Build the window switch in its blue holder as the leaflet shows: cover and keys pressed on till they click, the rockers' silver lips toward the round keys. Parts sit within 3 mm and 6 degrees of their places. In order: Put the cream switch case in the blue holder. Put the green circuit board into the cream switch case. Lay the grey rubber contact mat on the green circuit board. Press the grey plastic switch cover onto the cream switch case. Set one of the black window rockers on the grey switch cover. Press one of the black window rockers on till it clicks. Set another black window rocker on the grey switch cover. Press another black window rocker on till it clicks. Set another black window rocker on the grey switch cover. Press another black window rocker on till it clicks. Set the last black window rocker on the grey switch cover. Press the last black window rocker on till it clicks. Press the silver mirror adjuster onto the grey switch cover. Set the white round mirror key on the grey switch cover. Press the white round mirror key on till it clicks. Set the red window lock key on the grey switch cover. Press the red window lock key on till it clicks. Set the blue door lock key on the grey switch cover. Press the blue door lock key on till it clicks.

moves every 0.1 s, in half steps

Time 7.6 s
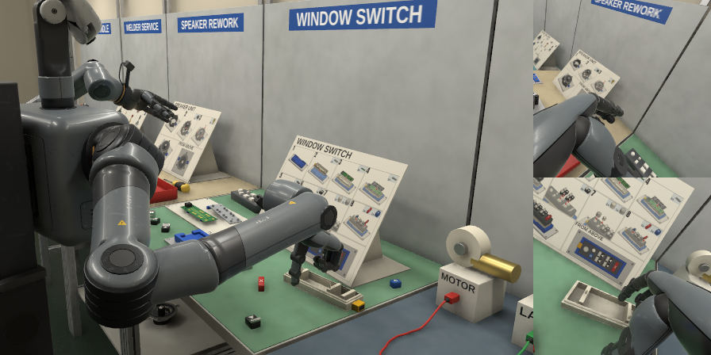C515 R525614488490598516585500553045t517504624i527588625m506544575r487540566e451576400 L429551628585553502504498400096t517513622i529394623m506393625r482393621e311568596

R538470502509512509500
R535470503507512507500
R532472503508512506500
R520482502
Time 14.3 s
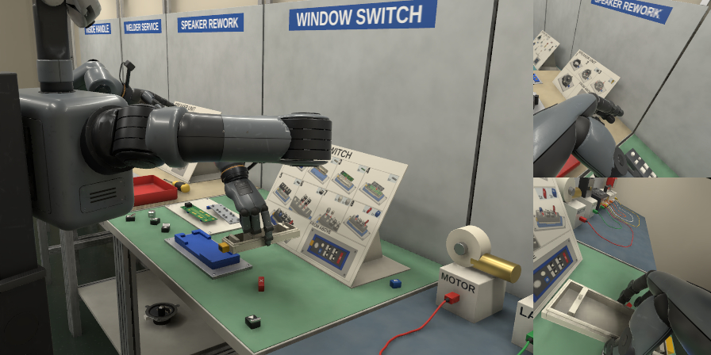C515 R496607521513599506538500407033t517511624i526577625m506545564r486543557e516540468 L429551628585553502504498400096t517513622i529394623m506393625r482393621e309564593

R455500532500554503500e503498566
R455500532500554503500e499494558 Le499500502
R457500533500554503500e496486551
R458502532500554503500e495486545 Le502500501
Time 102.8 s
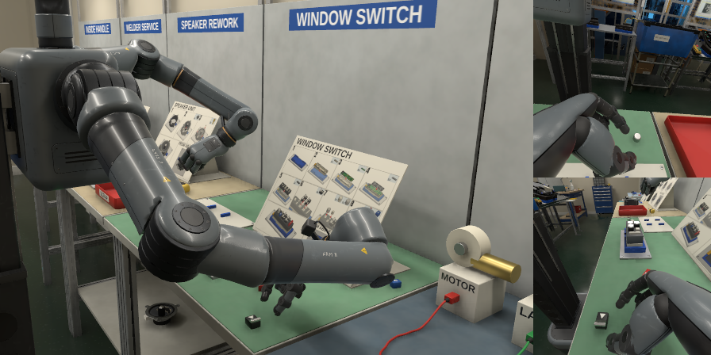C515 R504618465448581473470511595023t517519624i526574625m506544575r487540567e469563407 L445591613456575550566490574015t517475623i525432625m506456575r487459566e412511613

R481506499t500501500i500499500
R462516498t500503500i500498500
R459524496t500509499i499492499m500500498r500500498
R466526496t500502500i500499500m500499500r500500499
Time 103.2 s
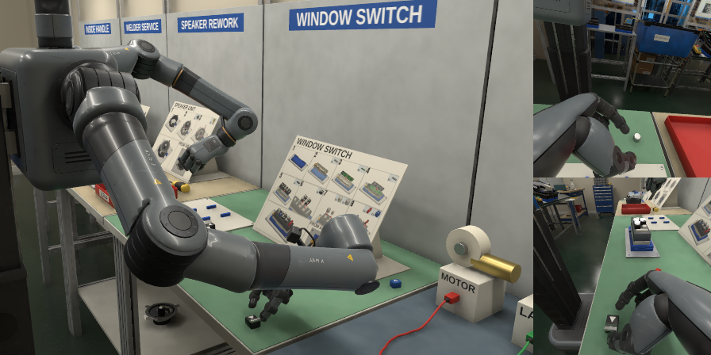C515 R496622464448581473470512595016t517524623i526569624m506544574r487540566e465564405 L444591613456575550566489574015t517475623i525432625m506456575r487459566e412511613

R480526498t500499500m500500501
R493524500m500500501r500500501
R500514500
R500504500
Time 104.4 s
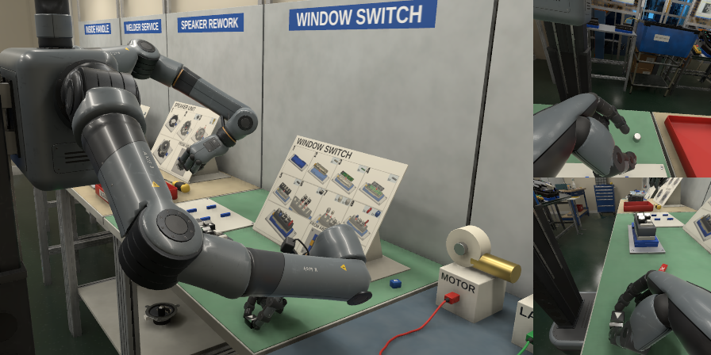C515 R495626464448581473469511594011t517528624i525567625m506544575r487540567e464565405 L445591613456575550566489574015t517475623i525432625m506456575r487459566e412511613

Rt500503499i500497499
Rt501509497i499490497m500500497r500500498
Rt502516495i499484495r500500497
Rt502517495i499484495m500500497
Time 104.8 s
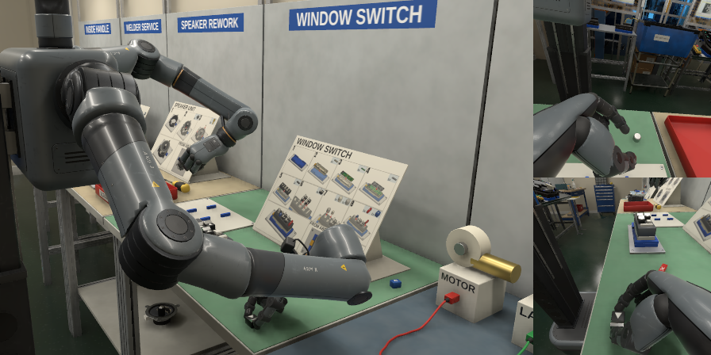C515 R495626464448581473469511594008t516529623i525565625m506544572r487540565e464565405 L445591613456575550566490574015t517475623i525432625m506456575r487459566e412511613

R499496502t503517495i499483494m500500497r500500497
R499478502500498500500m500500497r500500497
R500460500500494500500m500500497
R500470500t504517495m500500497r500500497
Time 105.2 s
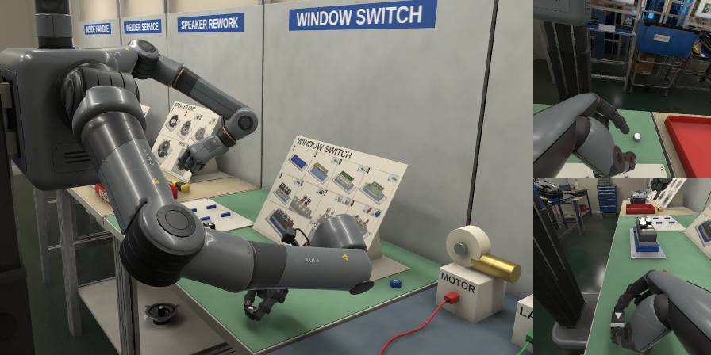C515 R495621464449581472467511594008t515530623i525565624m506544569r487541562e464563404 L445591613456575550566490574015t517475623i525432625m506456575r487459566e412511613

hold
Rm500500497r500500497
hold
Rm500500497r500501498
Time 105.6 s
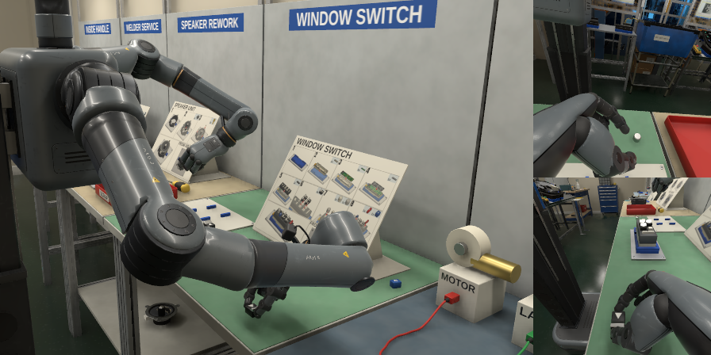C515 R495620464449581472466511593008t515530623i525565624m506544566r487541558e465563403 L445591613456575550566490574015t517475623i525432625m506456575r487459566e412511613

L500502500e505490496
R500500500e498496506 Le507488497
Rt505517495m500501499r500501499e497490508 Le506490499
Re499482509 Le506490499
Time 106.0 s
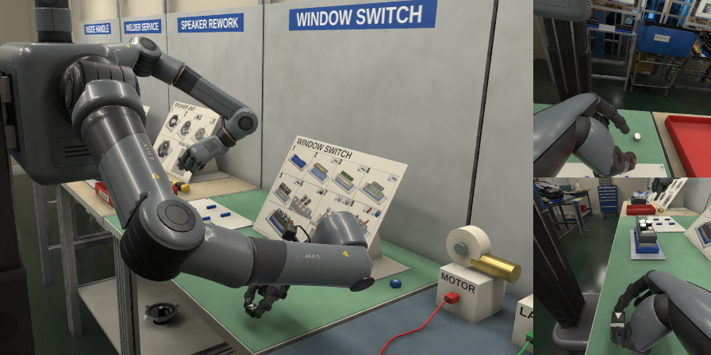C515 R495620464449581472466511593009t516529623i525565624m506544564r487542557e464561404 L445591613456574550566489575015t517475623i525432625m506456575r487459566e413509612

R500500500e500480507 L500500500e507488497
Re501486506 L500500500e504490498
hold
L500498500
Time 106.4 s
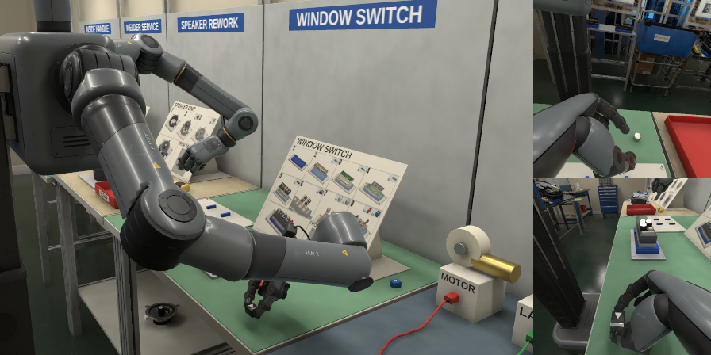C515 R495620464449581472466511593009t516529623i525565624m506545563r487542557e464558406 L445591613456575550566490574015t517475623i525432625m506456575r487459566e414507612

hold
hold
hold
R499484502500484500500
R495468507500468500500
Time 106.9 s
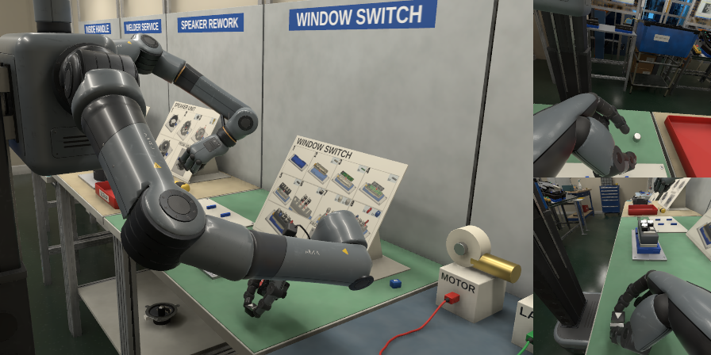C515 R495619464450581469462511592009t516529623i525565624m506545563r487542557e465558406 L445591613456575550566489574015t517475623i525432625m506456575r487459566e414507612

R495458514500456500500e545472512
R492454519500450500500e558460514
R489454526500448500500e561458521
R485458531500448503500e560464530
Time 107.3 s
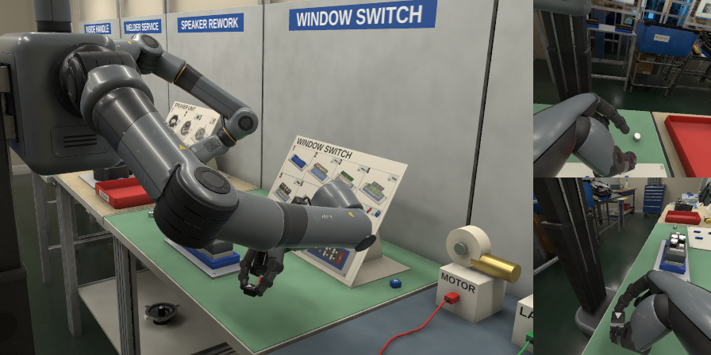C515 R493609467465581454432511572009t516529623i525565624m506545563r487542557e477551409 L445591613456575550566489574015t517475623i525432625m506456575r487459566e414507612

R485464536500448503500e558470539
R481470541500448500500e554476545
R481476545500448500500e551480553
R479480547502448501500e549484559
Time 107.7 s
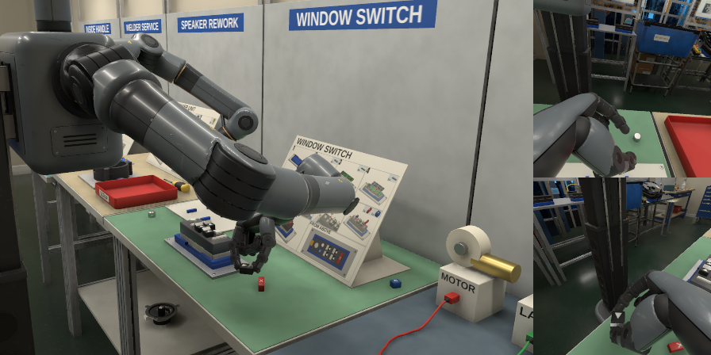C515 R490603475485581444409511539009t516529623i525565624m506545563r487542557e489545419 L445591613456575550566489574015t517475623i525432625m506456575r487459566e414507612

R478484548502448501500e546486564
R478488548500448500500e544484570
R478492548500450500500e540484575
R478494548500448500500e535484576
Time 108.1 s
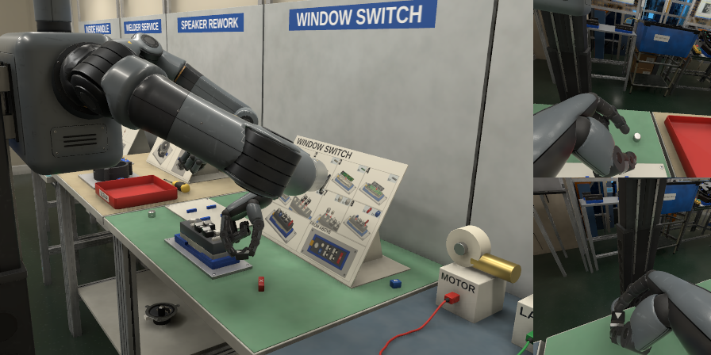C515 R487600486508581442401511501009t516529623i525565624m506545563r487542557e499541434 L445591613456575550566489574015t517475623i525432625m506456575r487459566e414507612

R477496547500448500500e530482582
R477498547500448503500e526478584
R478500548500448503500e521476585
R479500547500448500500e516472589
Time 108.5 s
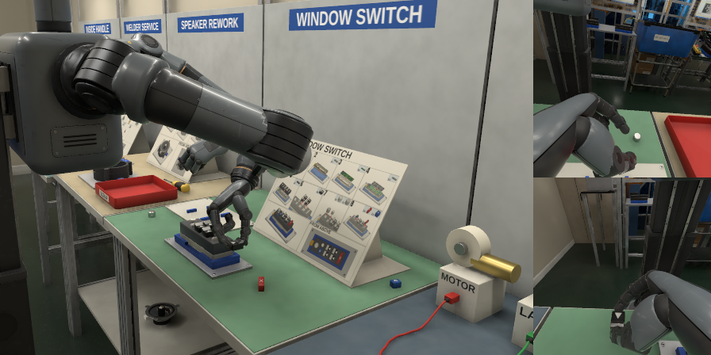C515 R483600496530581450408510461009t516529623i525565624m506545563r487542557e505537452 L445591613456575550566489574015t517475623i525432625m506456575r487459566e414507612

R478498546500448500500e511466588
R478498546502448501500e504466588
R478500546502448501500e498460589
R479500544500448500500e492458587
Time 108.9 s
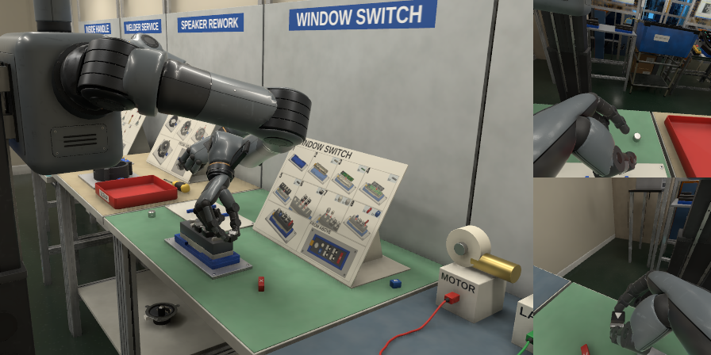C515 R480600506545581464427510432009t516529623i525565624m506545563r487542557e506529472 L445591613456575550566489574015t517475623i525432625m506456575r487459566e414507612

R481498545500448500500e485454587
R481500545502448501500e478448587
R481500545502448501500e474448579
R481500545500448500500e464450580
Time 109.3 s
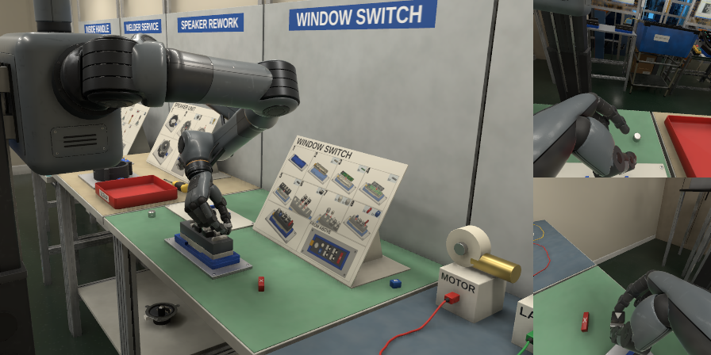C515 R476600517556581487465510407009t516529623i525565624m506545563r487542557e502518491 L445591613456575550566490574015t517475623i525432625m506456575r487459566e414507612

R482500543500448500500e460446574
R483502542500448500500e461458563
R483502542499448502500e468478546
R485502543499448502500e469486537
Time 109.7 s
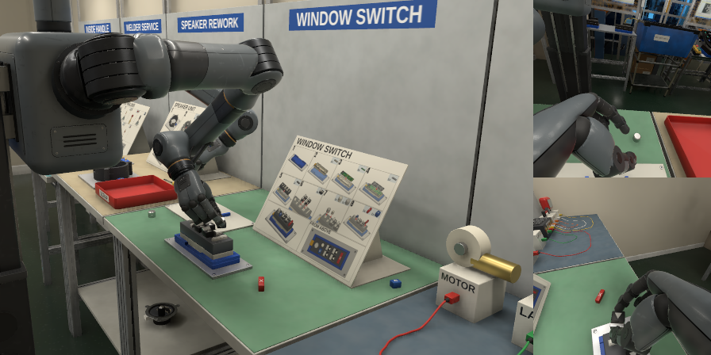C515 R473600527558581507499509400009t516529623i525565624m506545563r487542557e493510505 L445591613456575550566490574015t517475623i525432625m506456575r487459566e414507612

R485506538502452501500
R489508534502458501500
R492512529500470500500
R496518519500480500500e493516510
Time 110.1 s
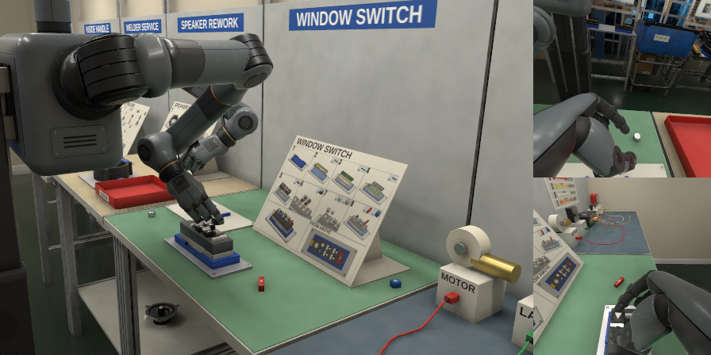C515 R470602536551582526534509406009t516529623i525565624m506545563r487542557e488508510 L445591613456575550566489574015t517475623i525432625m506456575r487459566e414507612

R500514510e502516501
R500506503t505517495i498483494r500501500e501508498
hold
hold
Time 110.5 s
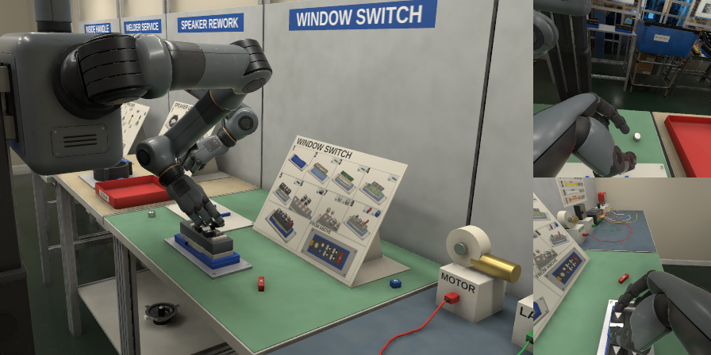C515 R470604538550582528538509408009t517529623i525565624m506545563r486543557e488511510 L445591613456575550566490574015t517475623i525432625m506456575r487459566e414507612

R498504499501500498500
R497510498
R498514499
R500514500500502500500
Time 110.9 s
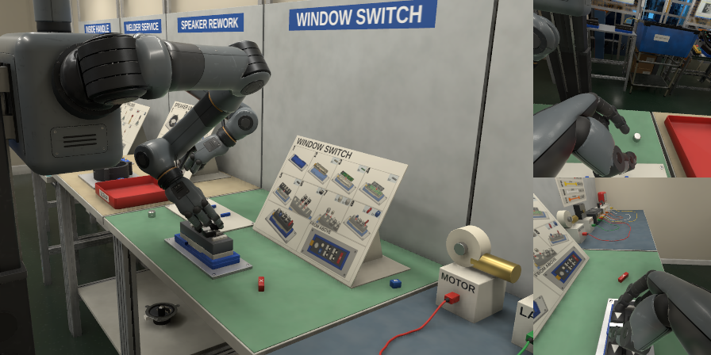C515 R469606538550581529538509408009t517529623i525565624m506545563r486543557e488512511 L445591613456575550566489574015t517475623i525432625m506456575r487459566e414507612

R500512500
R498508499
hold
hold
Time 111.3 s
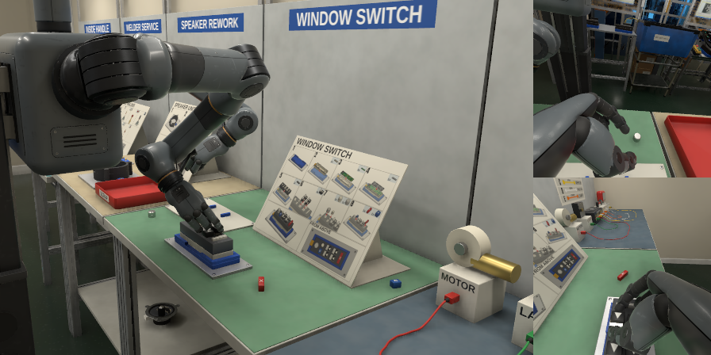C515 R469608537551581528537509408009t518529623i525565624m506545563r486543557e487513511 L445591613456575550566489574015t517475623i525432625m506456575r487459566e414507612

hold
Rt501509498i499491498
Rt501500500i500499500
Rt500499500i500501500
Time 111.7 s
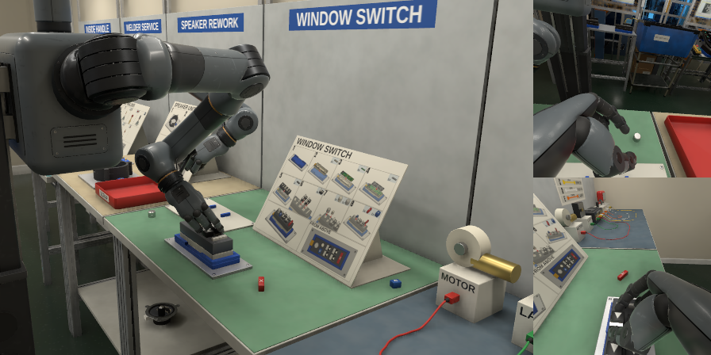C515 R469608537551581528537509408010t518529623i525567625m506545563r486543557e487513511 L445591613456575550566489574015t517475623i525432625m506456575r487459566e414507612

Rt500498500i500501500
Rt500497500i500501499
Rt500496500i500502499
Rt500495500i500502499
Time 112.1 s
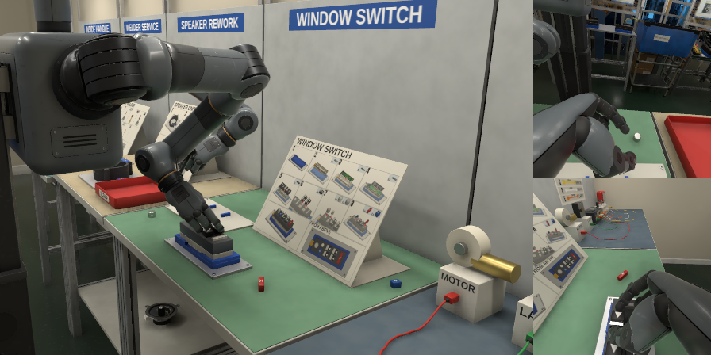C515 R469608537551581528537509408012t518528623i526569624m506545563r486543557e487513511 L445591613456575550566489574015t517475623i525432625m506456575r487459566e414507612

Rt500494500i500502500
R500498500t500494501
R500496500t500493501i500499500
R499488502i500499500
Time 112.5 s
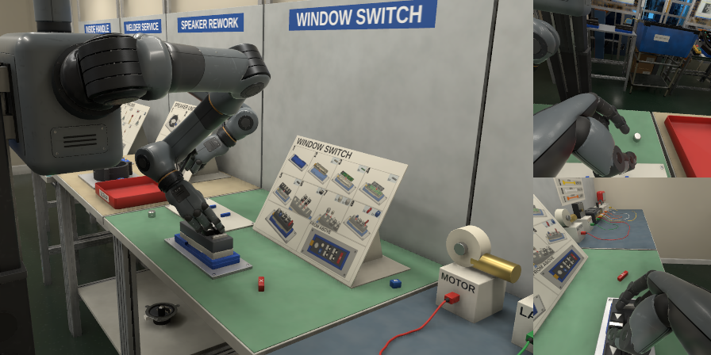C515 R469607537551581528537509408015t518525623i526570624m506545563r486543557e488513511 L445591613456575550566489574015t517475623i525432625m506456575r487459566e414507612

R499478502t500494501
R498478503505500503500
R497486505514500508500m500500502r500499501
R494494505521500512500t499501500m500499506r500499505
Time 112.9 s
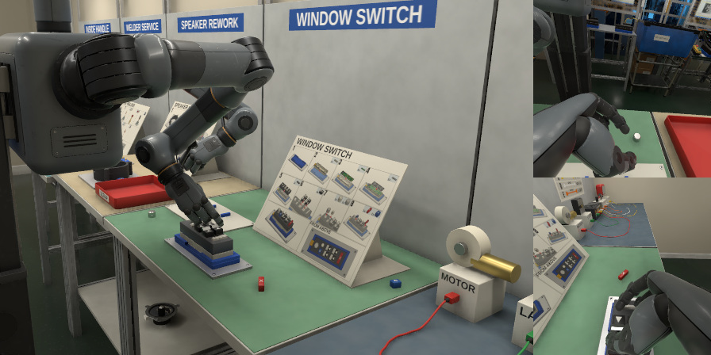C515 R468604539547581534537517409020t518520624i526569624m506545564r486543557e489510509 L444591613456575550566489574015t517475623i525432625m506456575r487459566e414507612

R494496505522500513500i500501501m500498507
R494496505522500513500m500499507r500499505
R494496508522500513500m500500506r500499505
R494502505518500510500r500499504
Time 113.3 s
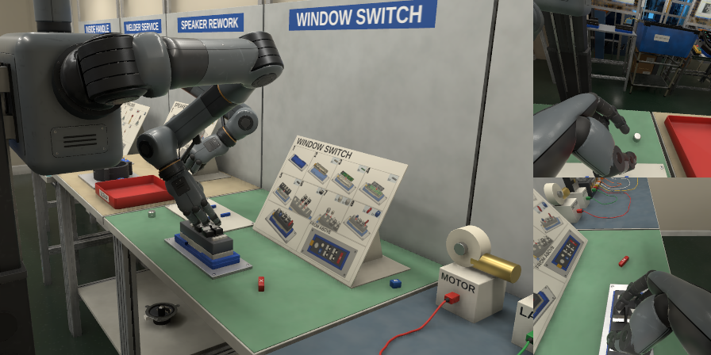C515 R467603541539578548534536413018t517522624i526570625m506543573r487541564e494507504 L445591613456575550566489574015t517475623i525432625m506456575r487459566e414507612

R496510502r500499503
R500514500r500499502
R500514500
R500512500
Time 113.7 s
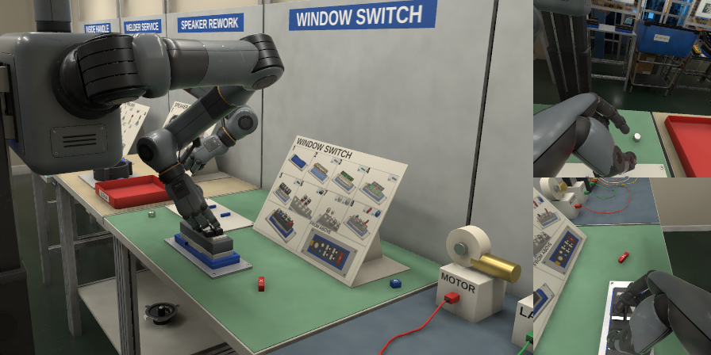C515 R467605540539578549534537414017t517522624i525568625m506544574r487540567e494508503 L445591613456575550566489574015t517475623i525432625m506456575r487459566e414507612

Ri500502500
Ri500504500
hold
Ri501505501
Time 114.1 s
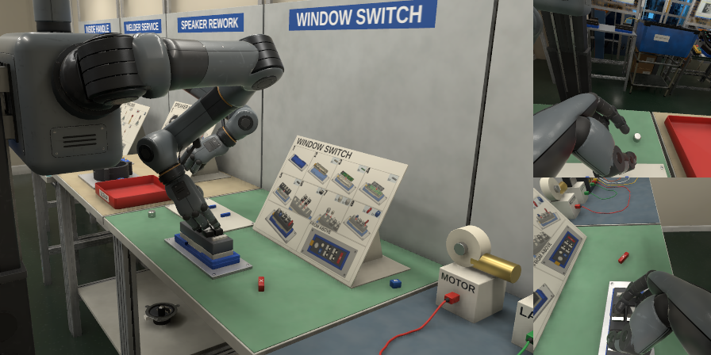C515 R467605540540578549534537414017t517522624i525568624m506544574r487540567e494508503 L445591613456575550566489574015t517475623i525432625m506456575r487459566e414507612

R498502503i501505502 L489500502501492498500t499504501i500496500
R499494502i501506502 L468500504501478498500
R499488502 L449510510501466498500
R499482502 L436526514502456497500
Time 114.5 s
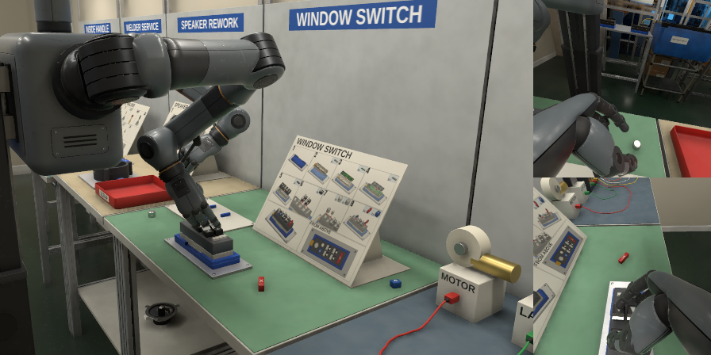C515 R467603541539578549534538414020t517522624i526574626m506544574r487540567e495508503 L436592614448574542550488585020t516479624i526428625m506456575r487459566e408507615

R501466498i500499500 L440548512502448497500
R506448495i500497499 L457570509502446497500
R528440488 L474582509504448498500
R562442475 L485580507503452500500
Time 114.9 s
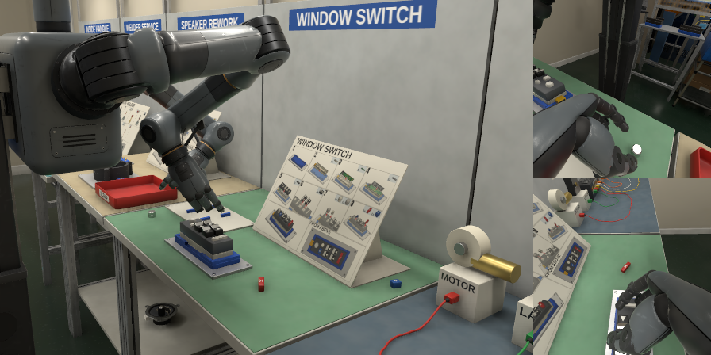C515 R471592539539578549534538414019t517522624i526571625m506544574r487540567e497500498 L427608616436574520513484598021t516479624i526428625m506456575r487459566e399515619

R586456460 L492570504503462500500
R602472452 L494558501501474498500
R601484451 L497538500501486498500
R591494457 L497516500
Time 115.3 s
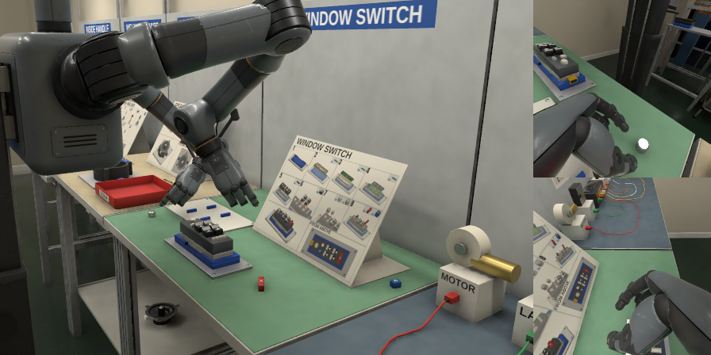C515 R492587529538578549533538414019t517522624i526571625m506544574r487540567e504490476 L426618616433574509495483598021t516479624i526428625m506456575r487459566e398524618

R577498464
R564498472 L500500500501500498500
R543500481
R519500491e499492487
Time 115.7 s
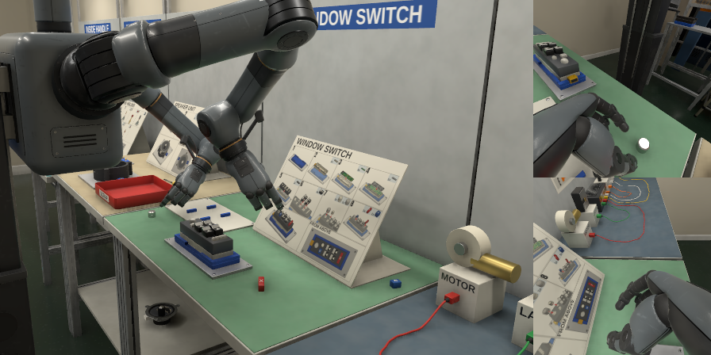C515 R504587523538578549533538414019t517522624i526571625m506544574r487540567e506488462 L426618616434574510495483598021t516479624i526428625m506456575r487459566e397524619

L499500502
hold
hold
hold
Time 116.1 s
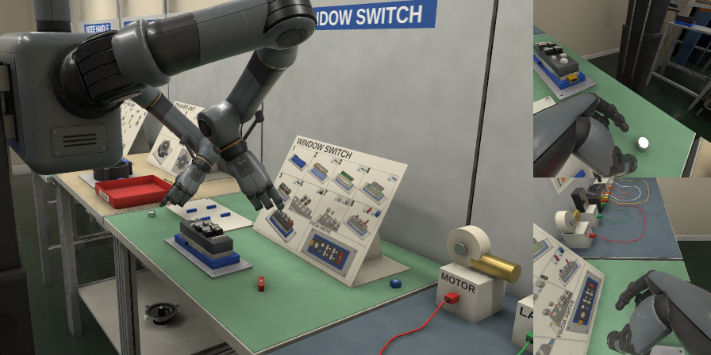C515 R504587523538578549534538414019t517522624i526571625m506544574r487540567e505487463 L426618616434574510495483598021t516479624i526428625m506456575r487459566e397524619

L479508495t501498500i500502500
L460520491497500500500
L454528492
L460532494497500500500
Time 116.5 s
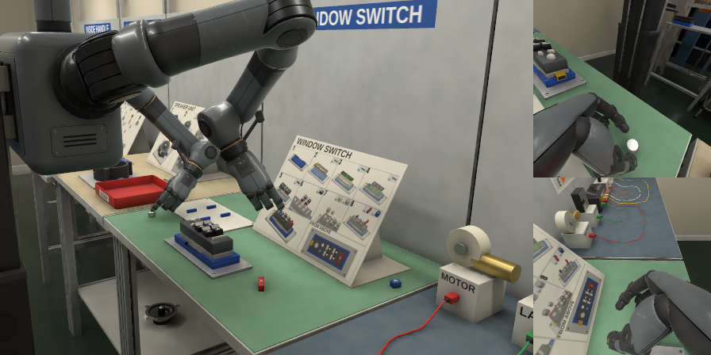C515 R504587523538578549533538414019t517522624i526571625m506544574r487540567e505488463 L418623615434574509495484599018t517477624i526430625m506456575r487459566e394525620

L476532496
L491526499
L498514499
hold
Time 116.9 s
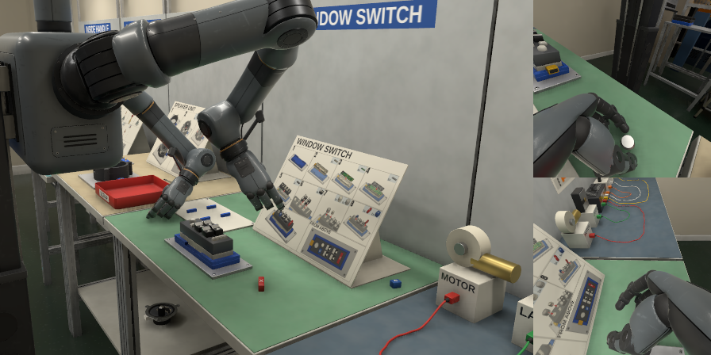C515 R504587523538578549533538414019t517522624i526571625m506544574r487540567e505488463 L416628614433574508495485599018t517477624i526430625m506456575r487459566e393528619

L500500500
hold
Lt500496500i500504500
Lt499494500i499506500
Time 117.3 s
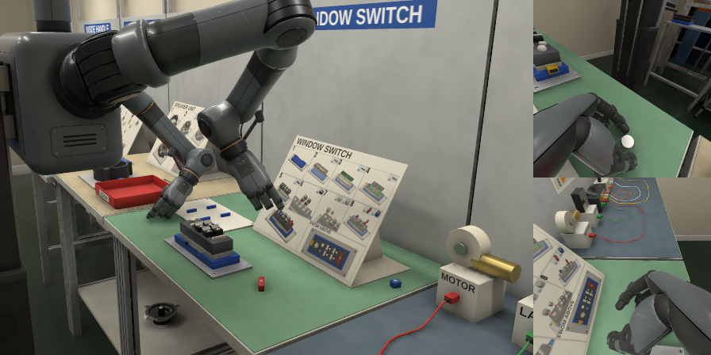C515 R504587523539578549533538414019t517522624i526571625m506544574r487540567e505488463 L416628614433574508495485599015t517475624i525431625m506456575r487459566e393528619

Lt499494500i499507500
Lt500494499i500507499
Lt500494499i499507499
Li500505499
